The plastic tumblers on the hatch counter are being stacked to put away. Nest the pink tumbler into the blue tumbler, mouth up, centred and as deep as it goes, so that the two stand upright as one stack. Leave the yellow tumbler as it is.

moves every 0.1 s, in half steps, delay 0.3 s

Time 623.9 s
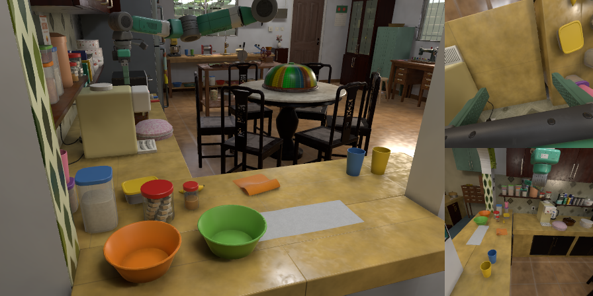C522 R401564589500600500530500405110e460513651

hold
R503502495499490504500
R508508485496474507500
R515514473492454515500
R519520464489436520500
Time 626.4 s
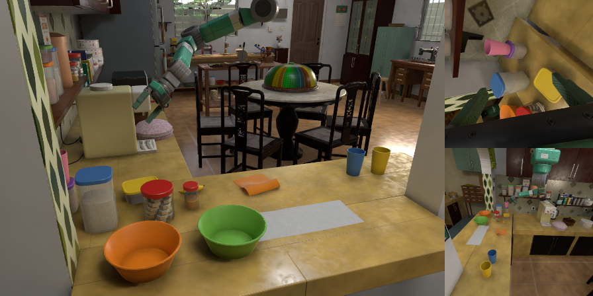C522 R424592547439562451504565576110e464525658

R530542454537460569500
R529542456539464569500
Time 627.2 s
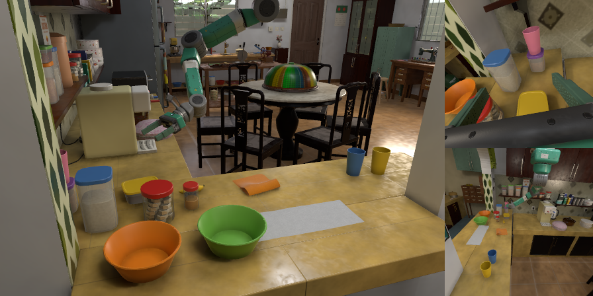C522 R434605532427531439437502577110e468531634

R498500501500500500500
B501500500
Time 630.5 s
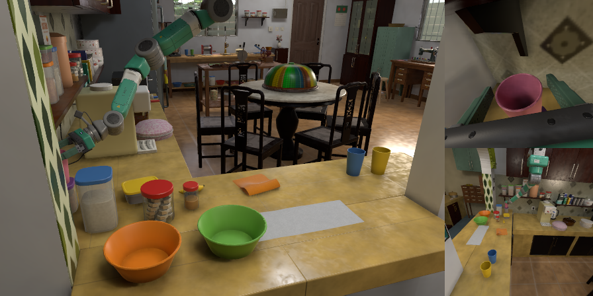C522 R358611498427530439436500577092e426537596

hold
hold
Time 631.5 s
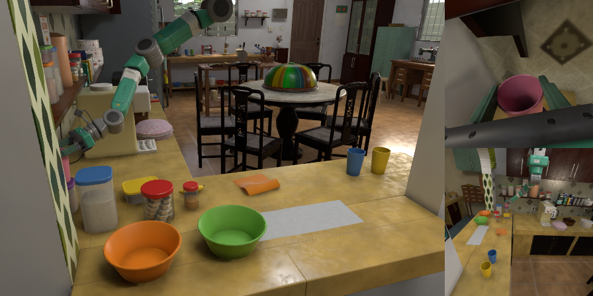C522 R360607499427531439436500577068e421533601

R611482552500478500500
R616484549500472500500e482500588
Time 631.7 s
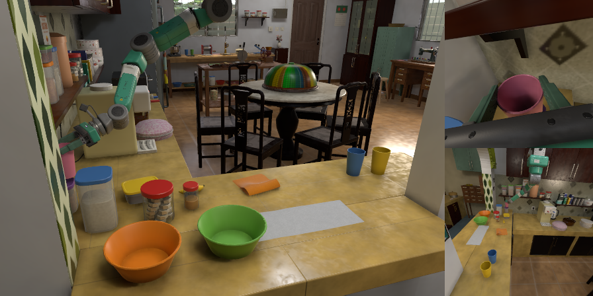C522 R367605505428531438435500576068e416530609

R619486546498470500500e489504586
R620486546498470500500
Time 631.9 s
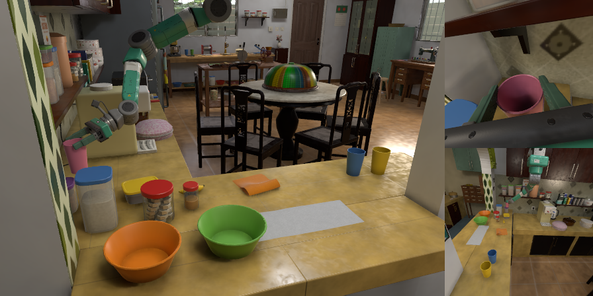C522 R377603510431531434431500572068e413528616

R621484544498470501500
R621484542500468502500
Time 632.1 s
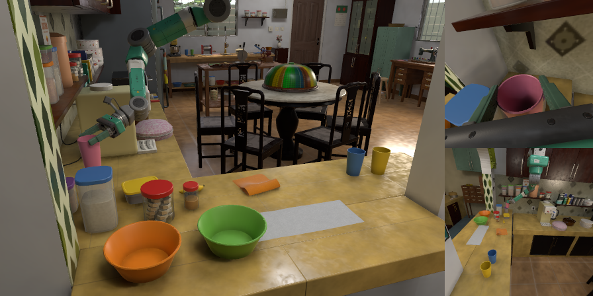C522 R388601515437532429425500566068e412528625

R625488537500466500500
R629492530500464500500e503502540
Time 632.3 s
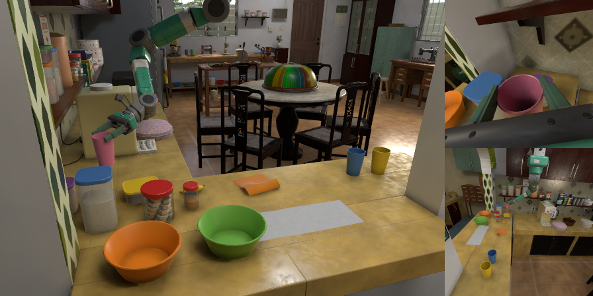C522 R402600520446531422418500557068e411528630

R633496518498462500500e510518535
R638500507498460500500e509520521
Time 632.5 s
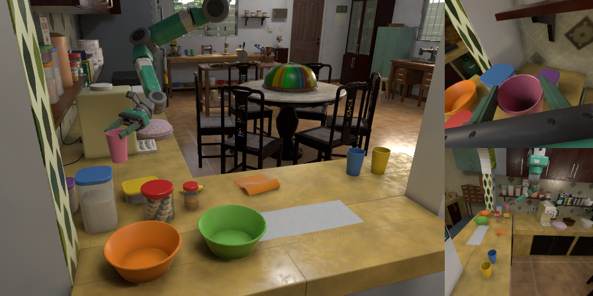C522 R410599523452531418414499550068e411526634

R638502501498458500500
R638502499500456500500
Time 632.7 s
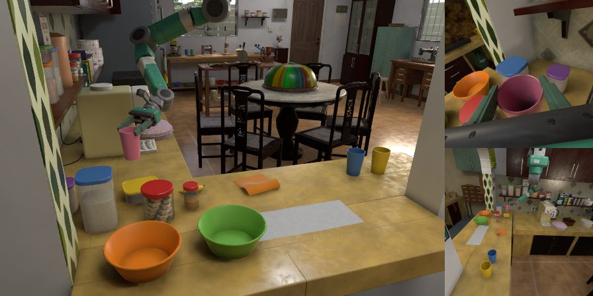C522 R425598526464531412407499538068e412528638

R638504501500456500500
R637504503500456500500
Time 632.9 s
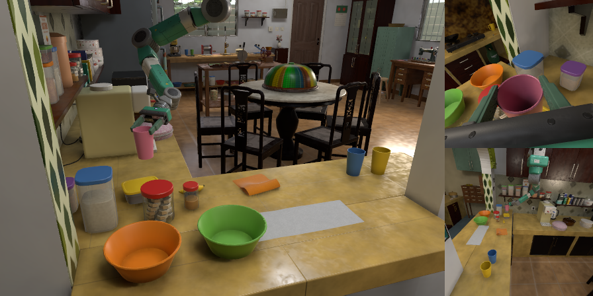C522 R435598527473531409404500529068e412529638

R639504503500456500500
R639502503500456500500
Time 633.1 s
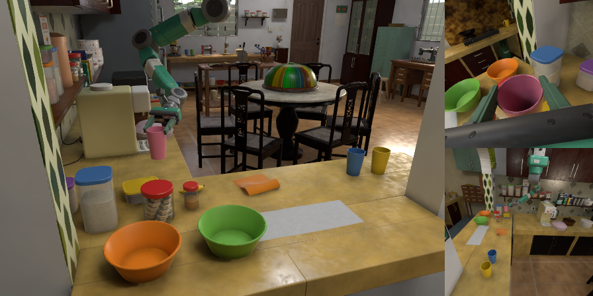C522 R450598527488531406401500512068e412529636

R639502505500456500500
R639504505500456498500
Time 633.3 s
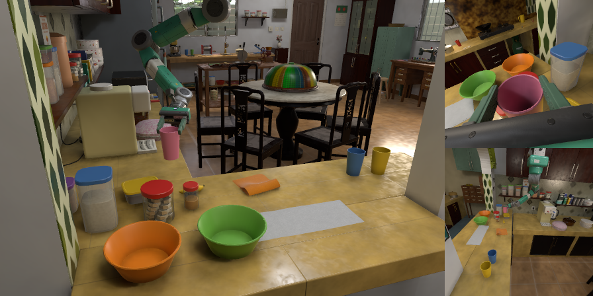C522 R460599527498531405400499502068e413530633

R638504507500458498500
R638504507500458500500
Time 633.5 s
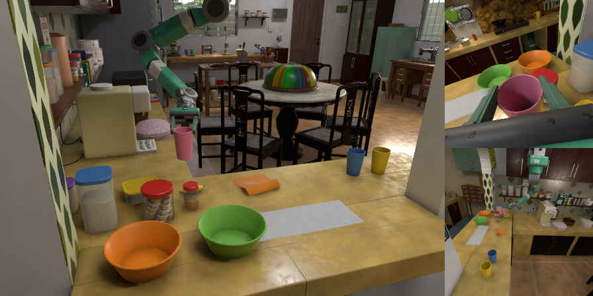C522 R476599528514531406401499485068e413531629

R640504510500456500500e521512425
R638502509500456500500
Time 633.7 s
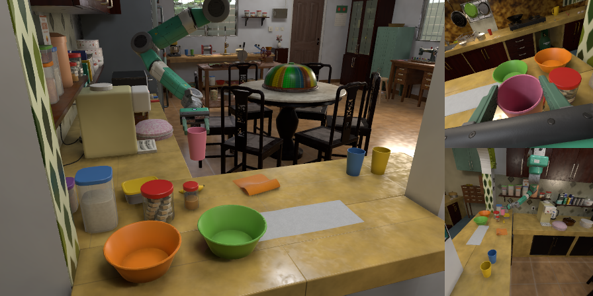C522 R486599528524531408403500475068e414533624

R636502509500456500500
R636502509500458500500
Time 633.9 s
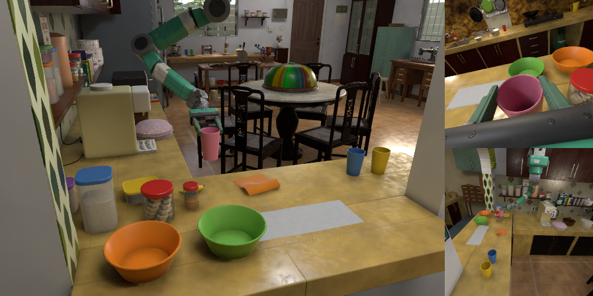C522 R502600529539531413409500459068e416534617

R635504511500458500500
R635502511500458500500
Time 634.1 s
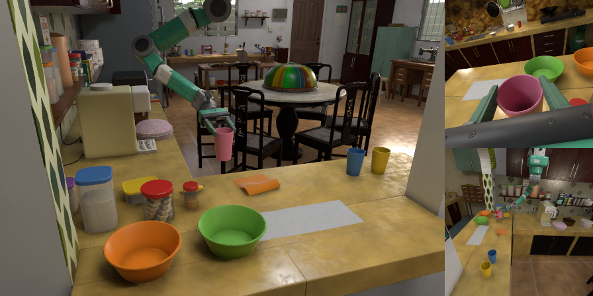C522 R511600530548531418414500450068e419536610

R633504512500458500500
R631502512500458500500
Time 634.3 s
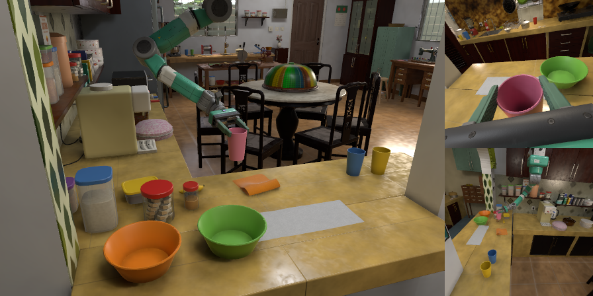C522 R524600530558531425421500438068e423537602

R632504514502458500500
R631502512502458500500
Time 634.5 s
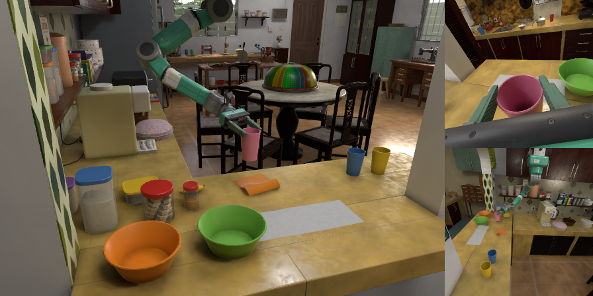C522 R540601532570531436433499426068e428539595

R633502512500456500500
R629502513500458500500
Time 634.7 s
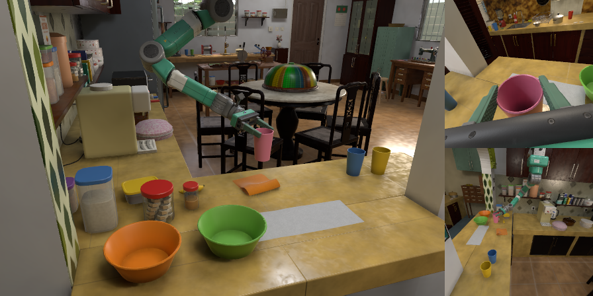C522 R552601533578531446443500418068e434541588

R629502513500458500500
R623502512500460500500
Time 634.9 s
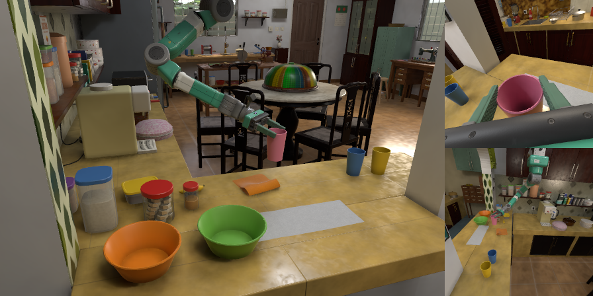C522 R561601534583531454452500412068e441543582

R604504511500466500500
R580504509500474500500
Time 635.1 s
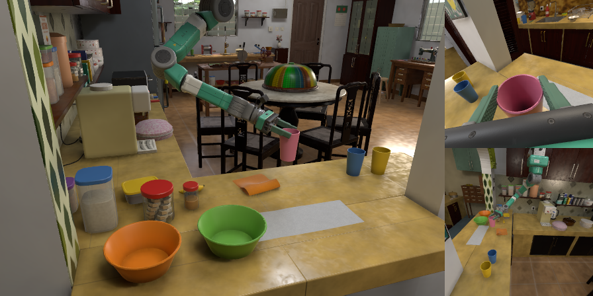C522 R577601536590531469468500405068e449548579

R544502505500486500500
R518500502
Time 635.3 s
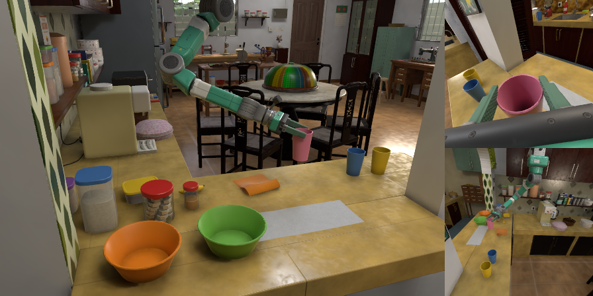C522 R585602537593531478477500403068e458555581

hold
hold
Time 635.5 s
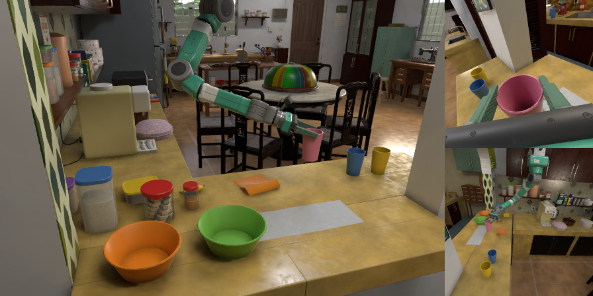C522 R592602538594531486485500401068e463558581

hold
hold
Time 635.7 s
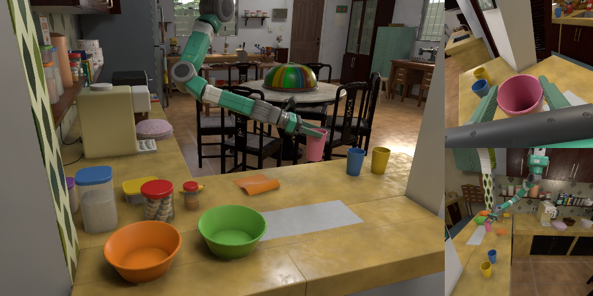C522 R593602538594531487486500401068e463558581

R519500513
R540500528
R568498550
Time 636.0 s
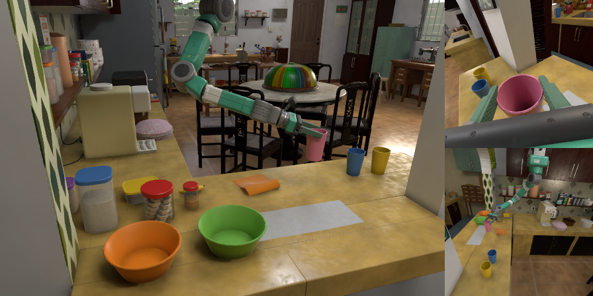C522 R593602538594531487486500401068e463558581

R580498559
R590498568
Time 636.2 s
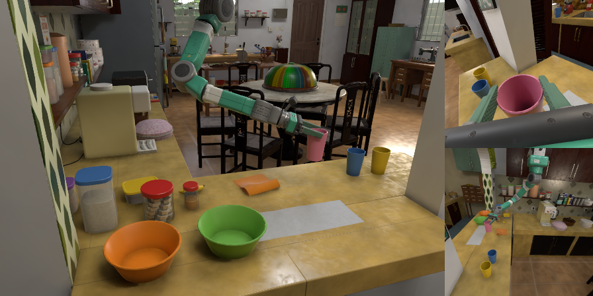C522 R596602540594531487486500401068e465557578

R594498570
R595498573
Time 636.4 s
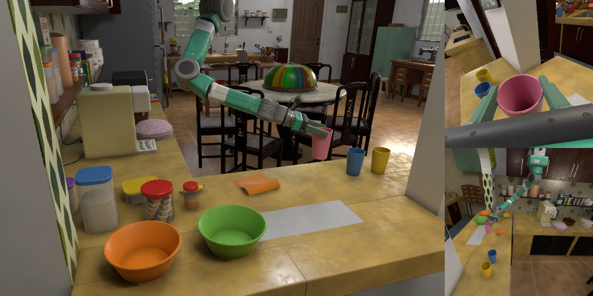C522 R606602547594530486486500401068e470551570

R596498571
R596498571
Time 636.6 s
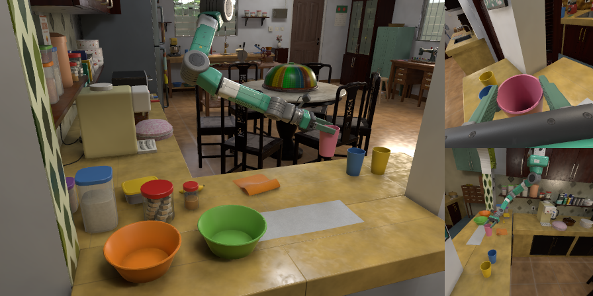C522 R613602552594530487486500401068e480544561

R595500573
R595498573
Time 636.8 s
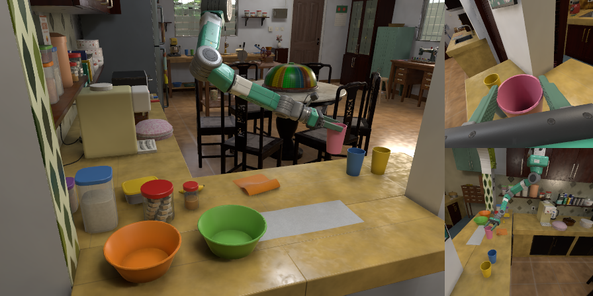C522 R621601559594530487486500401068e491541558

R594500570
R587508565e599502526
